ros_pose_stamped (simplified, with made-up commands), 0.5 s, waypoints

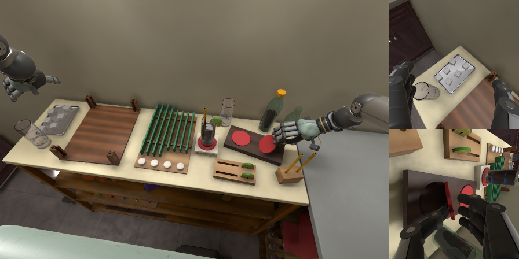R 608 -266 97, -1 73 -68, 0 68 73, 14, tips 0 -17 145, 23 14 146, 0 14 147, -23 14 146. L 595 679 267, 40 59 -70, 72 -67 -15, 126, tips 0 76 145, 23 -74 147, 0 -74 147, -23 -74 147. Base. Head 8 52. Camera 130 11 722, 61 9 -79, 14 -99 0
right_pose: {position: {x: 0.6079, y: -0.2658, z: 0.0968}, orientation: {x: 0.001, y: -0.917, z: -0.400, w: 0.003}}
right_gripper: {position: 0.0139}
right_thumb: {thumb_x: 0.0000, thumb_y: -0.0172, thumb_z: 0.1448}
right_index: {index_x: 0.0230, index_y: 0.0144, index_z: 0.1465}
right_middle: {middle_x: 0.0000, middle_y: 0.0144, middle_z: 0.1465}
right_ring: {ring_x: -0.0230, ring_y: 0.0144, ring_z: 0.1465}
left_pose: {position: {x: 0.5952, y: 0.6791, z: 0.2672}, orientation: {x: -0.857, y: -0.343, z: -0.320, w: 0.214}}
left_gripper: {position: 0.1261}
left_thumb: {thumb_x: 0.0000, thumb_y: 0.0757, thumb_z: 0.1449}
left_index: {index_x: 0.0230, index_y: -0.0741, index_z: 0.1465}
left_middle: {middle_x: 0.0000, middle_y: -0.0741, middle_z: 0.1465}
left_ring: {ring_x: -0.0230, ring_y: -0.0741, ring_z: 0.1465}
base: {forward: 0.0000, left: 0.0000, turn_left: 0.000}
head: {pan: 0.140, tilt: 0.908}

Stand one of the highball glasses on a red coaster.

right_pose: {position: {x: 0.6082, y: -0.2846, z: 0.1197}, orientation: {x: 0.001, y: -0.917, z: -0.400, w: 0.003}}
right_gripper: {position: 0.0142}
right_thumb: {thumb_x: 0.0000, thumb_y: -0.0166, thumb_z: 0.1447}
right_index: {index_x: 0.0230, index_y: 0.0154, index_z: 0.1465}
right_middle: {middle_x: 0.0000, middle_y: 0.0154, middle_z: 0.1465}
right_ring: {ring_x: -0.0230, ring_y: 0.0154, ring_z: 0.1465}
left_pose: {position: {x: 0.5950, y: 0.6789, z: 0.2674}, orientation: {x: -0.857, y: -0.343, z: -0.320, w: 0.214}}
base: {forward: 0.0001, left: 0.0001, turn_left: 0.000}
head: {pan: 0.143, tilt: 0.907}
